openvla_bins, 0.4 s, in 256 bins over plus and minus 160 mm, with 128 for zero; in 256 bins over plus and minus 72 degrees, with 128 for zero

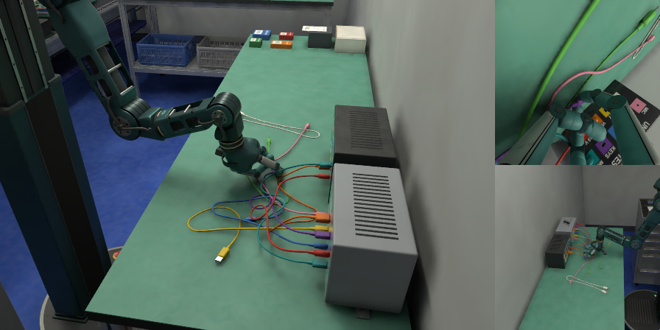R 69 17 1098, 71 38 59, 60 -77 -22, 24, tips 0 29 107, 12 7 151, -15 9 152. Base. Camera 1488, -1 -83 -56

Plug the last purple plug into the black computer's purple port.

112 131 115 128 127 128 17 128 128 128 128 128 128 128 128 128 128 128 128
